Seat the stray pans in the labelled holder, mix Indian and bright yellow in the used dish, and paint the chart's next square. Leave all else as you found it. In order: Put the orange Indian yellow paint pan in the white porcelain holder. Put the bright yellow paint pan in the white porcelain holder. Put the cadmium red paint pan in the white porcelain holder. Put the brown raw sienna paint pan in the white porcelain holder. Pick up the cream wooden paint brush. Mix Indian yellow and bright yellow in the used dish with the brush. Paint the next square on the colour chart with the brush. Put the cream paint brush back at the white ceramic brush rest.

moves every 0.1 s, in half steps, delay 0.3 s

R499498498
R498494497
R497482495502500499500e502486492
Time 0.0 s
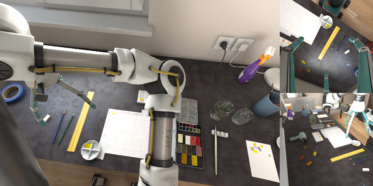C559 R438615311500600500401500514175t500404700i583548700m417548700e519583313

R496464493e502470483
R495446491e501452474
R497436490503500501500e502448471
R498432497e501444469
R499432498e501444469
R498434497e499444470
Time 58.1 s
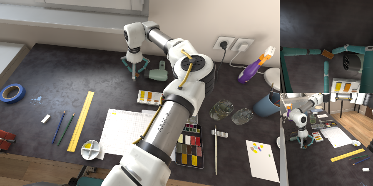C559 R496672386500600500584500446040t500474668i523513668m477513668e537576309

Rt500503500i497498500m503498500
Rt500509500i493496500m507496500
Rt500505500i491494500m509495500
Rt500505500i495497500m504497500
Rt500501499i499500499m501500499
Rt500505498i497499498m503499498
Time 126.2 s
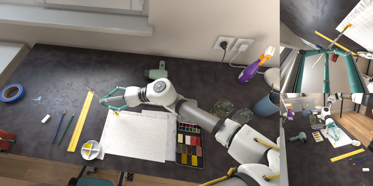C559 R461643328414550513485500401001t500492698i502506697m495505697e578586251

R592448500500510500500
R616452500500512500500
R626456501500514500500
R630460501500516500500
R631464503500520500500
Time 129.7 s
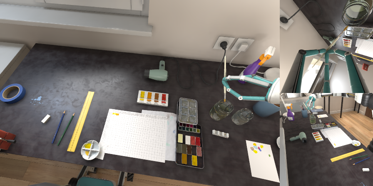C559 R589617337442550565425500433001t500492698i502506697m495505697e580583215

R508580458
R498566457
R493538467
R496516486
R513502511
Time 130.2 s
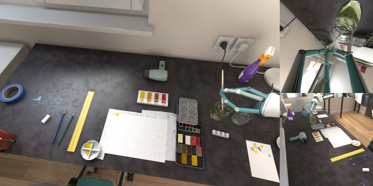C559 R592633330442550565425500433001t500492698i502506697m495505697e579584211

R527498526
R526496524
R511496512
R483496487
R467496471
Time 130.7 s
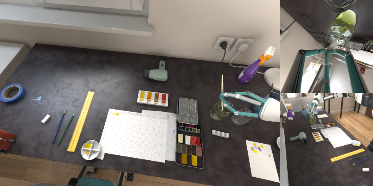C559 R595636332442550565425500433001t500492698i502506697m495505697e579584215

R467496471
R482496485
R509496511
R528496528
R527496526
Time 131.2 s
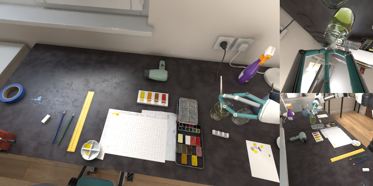C559 R592635328443550565425500434001t500492698i502506697m495505697e578583209

R511496512
R485496486
R466496469
R467496471
R482496485
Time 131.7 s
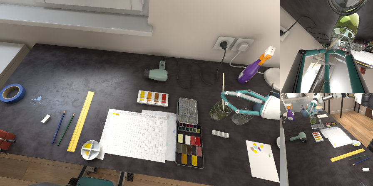C559 R595636332442550565425500433001t500492698i502506697m495505697e579584214

R510496510
R528498525
R526496524
R510498513
R484496488
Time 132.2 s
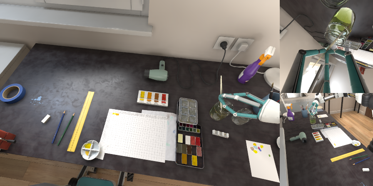C559 R594635330442550565425500434001t500492698i502506697m495505697e579584212

R467496471
R469496470
R484496484
R508498509
R527498526
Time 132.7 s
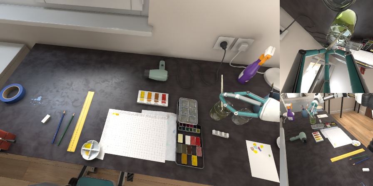C559 R592635329443550565425500434001t500492698i502506697m495505697e579583210

R526496524
hold
R492490498
R480482489
R475470493
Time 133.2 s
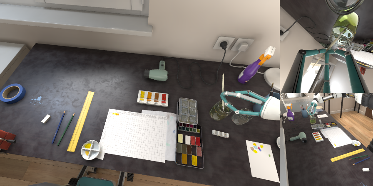C559 R596636332442550565425500433001t500492698i502506697m495505697e580584215

R480454505
R481428520
R481410527
R482424522
hold
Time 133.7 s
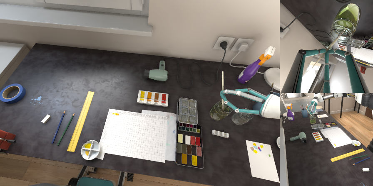C559 R592629333443550565425500434001t500492698i502506697m495505697e579583212

hold
hold
hold
hold
hold
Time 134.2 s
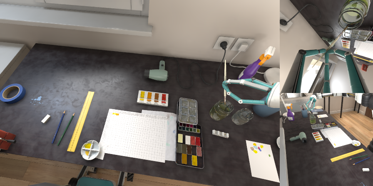C559 R590620335442550565425500434001t500492698i502506697m495505697e579583214

R492480491498490492500
R487466482494480482500
R486470469492472474500
R488492456487468470500
R492510447486466469500
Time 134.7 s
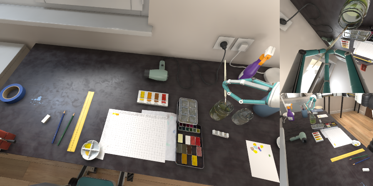C559 R590618334441553561429502430001t500492698i502506697m495505697e579582215

R493518444486466469500
R492520442488466468500
R490518443488466468500
R489518442488464468500
R490518443486464469500
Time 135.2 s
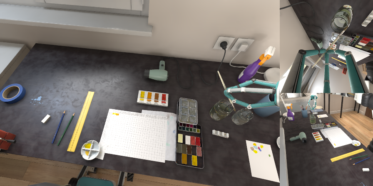C559 R588621322443571542449510415001t500492698i502506697m495505697e580582217

R490520443486464469500e502504499
R489520444488466468500
R487520445488464468500
R488518447491462468500
R489520449493462472500
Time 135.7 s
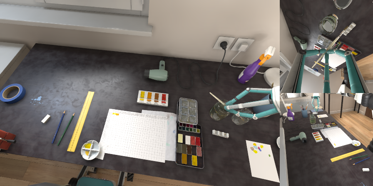C559 R588627309454586522475511404001t500492698i502506697m495505697e579582215

R491522452494460473500
R491524457495458475500e499506487
R490524459496458477500e498508485
R491522464498456480500e497508483
R492522466501456481500e496504481
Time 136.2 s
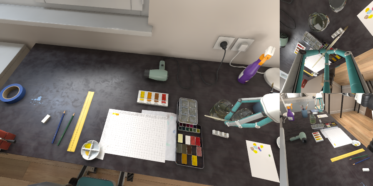C559 R587632297470595506506508401001t500492698i502506697m495505697e579581210

R491524468500454484500
R492524470501454486500
R494522473502454487500
R495522475505454488500
R494522478506454490500
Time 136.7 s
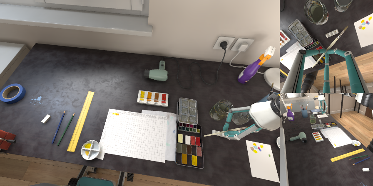C559 R587638290483598498540505408001t500492698i502506697m495505697e578582205

R495522480504452491500
R494520482505452493500
R495522484503452494500
R497522483506452494500
R495522484506452494500e492508479
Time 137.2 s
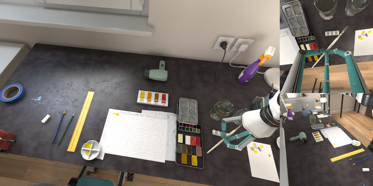C559 R587644285492600496569503428001t500492698i502506697m495505697e576582200

R497522483506452494500
R495524484506452494500
R495528484504454495500
R495534484504454495500
R496540486504456495500
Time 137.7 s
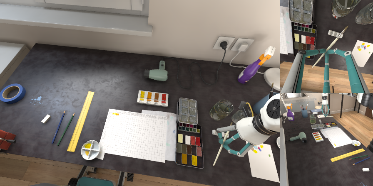C559 R587649282497600498591502458001t500492698i502506697m495505697e574583195

R496546486504462495500
R498548489503474498500e494506485
R497542495503486498500
R499528498502494499500
R497514499
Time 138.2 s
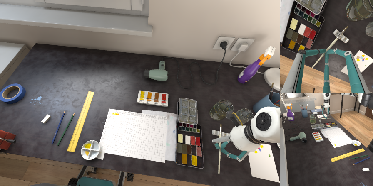C559 R587659279500600501599500487001t500492698i502506697m495505697e572583190

hold
hold
hold
hold
hold
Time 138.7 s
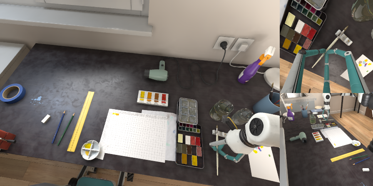C559 R587663279501600501599499489001t500492698i502506697m495505697e572583190

R502504496500498500500
R504512495500496500500
R504516495
R501516497
hold
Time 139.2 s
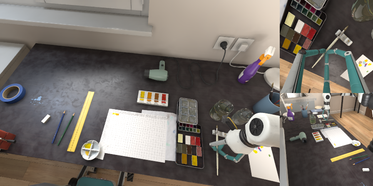C559 R587664279501600501600500490001t500492698i502506697m495505697e572583190

hold
Rt500529487
hold
hold
Rt500515494i483488491m517489491
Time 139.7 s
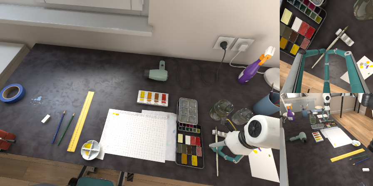C559 R588666279500600501600500491001t500492697i502506697m495505697e572583190

Rt500500499i500500501m500500501
Rt500499500i501500500m499500500
Rt500498500i501500500m499500500
Rt500499500i502500500m499501500
Rt500498500i502501500m498501500
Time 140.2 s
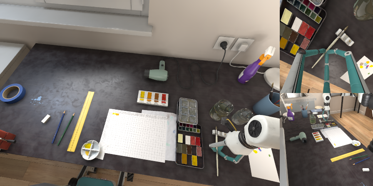C559 R588666279500600501600500491005t500490698i503507698m494506698e572583190

Rt500492501i509503501m493503501
Rt500490502i512503502m490504502
Rt500489502i514502502m489504502
Rt500490502i512502502m490504502
R497496499t500492502i510501502m492503502
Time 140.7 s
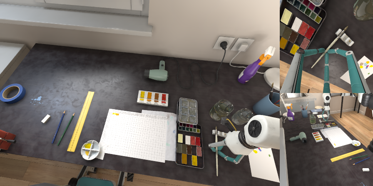C559 R588666279501600501600500491016t500484698i510509698m489508698e572583190

R497484499t500497502i504501501m496502502
R497472499t500506498i491496497m507496498
R499458498t500520494i474487491m524487491
R498446497500502500500t500516494i479489492m520489492
R499436498500506500500t500501499i498499499m503499499e501504502
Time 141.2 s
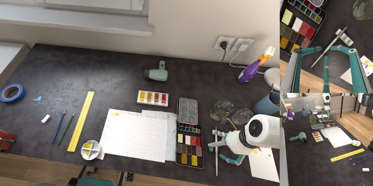C559 R588664279500600501600500491031t500478700i519510699m481510700e572583190

R497422499500510500500t500485503i515510504m486509504e502508503
R497406499498514501500t500483504i518512505m482511505
R497396499498516501500t500488503
R496394498498516501500
R497408499498514501500
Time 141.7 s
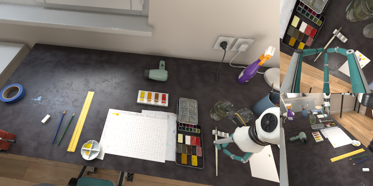C559 R588650279500600501599500486027t500478698i516509698m484509698e572583190

R499430498498510501500
R497456499498506501500
R497476499500504500500
hold
hold
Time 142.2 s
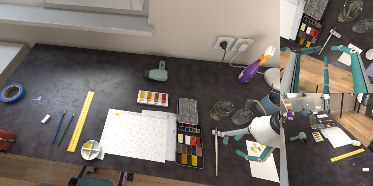C559 R588633279500600500597501477040t500474699i522513699m477513699e574582193

hold
hold
hold
hold
hold
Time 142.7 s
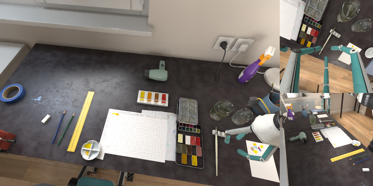C559 R588631279500600501597501476040t500474699i522513699m477513699e574582193

hold
hold
hold
hold
hold
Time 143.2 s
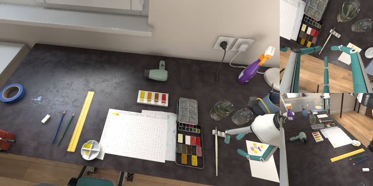C559 R588632279500600501597500476040t500474699i522513699m477513699e574582193

hold
hold
hold
hold
hold
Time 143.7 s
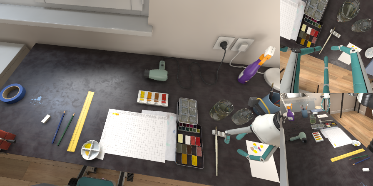C559 R588632279500600501597500476040t500474699i522513699m477513699e574582193

done
